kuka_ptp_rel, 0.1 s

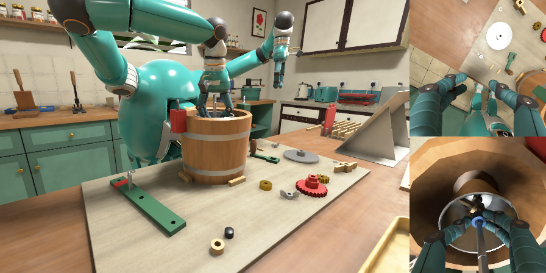R joints 136 66 -92 112 -59 78 48, 428 -93 184, -10 14 -98, -93 -38 4, 20, tips 0 -19 146, 12 17 146, -12 19 147. L joints 140 90 -84 108 -62 103 -18, 434 282 285, 1 0 -100, 36 -93 0, 38, tips 0 28 146, 12 -27 147, -12 -27 147. Torso joints 386. Base. Camera 825 -518 296, -69 67 -28, 69 72 0

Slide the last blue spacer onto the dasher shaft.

R: PTP_REL {A1 0.21, A2 0.05, A3 0.17, A4 -0.15, A5 0.25, A6 0.33, A7 -0.04}
R: GRIP(26.2)
R: SET_thumb({thumb_x 0.0, thumb_y -1.8, thumb_z 0.0})
R: SET_index({index_x 0.0, index_y 1.7, index_z 0.1})
R: SET_middle({middle_x 0.0, middle_y 1.8, middle_z 0.1})
L: GRIP(38.9)
